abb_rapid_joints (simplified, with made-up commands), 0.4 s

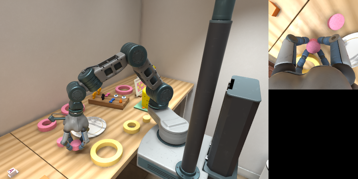R joints 36 -96 30 94 1 49 148, 419 291 58, 6 10 -99, 4 -99 -9, 45, tips 0 -32 158, 32 0 158, 0 33 158, -32 0 157. Torso joints 586. Base. Camera -121 658 609, 48 -77 -41, -84 -54 3
MoveAbsJ [35.9,-96.2,29.7,94.3,0.5,49.4,147.8], v10, fine, tool0;
g_MoveTo 45.2;
Set_thumb [0.0,-31.5,157.6];
Set_index [32.3,0.0,157.5];
Set_middle [0.0,32.7,157.6];
Set_ring [-32.5,0.0,157.1];
Set_torso [586.2];
Set_base [0.0,0.0,0.0];

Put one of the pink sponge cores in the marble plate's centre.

MoveAbsJ [42.9,-91.5,25.0,98.1,-0.9,50.9,140.1], v300, fine, tool0;
g_MoveTo 43.5;
Set_thumb [0.0,-31.2,157.2];
Set_index [31.5,0.0,157.1];
Set_middle [0.0,31.2,157.3];
Set_ring [-32.4,0.0,157.2];
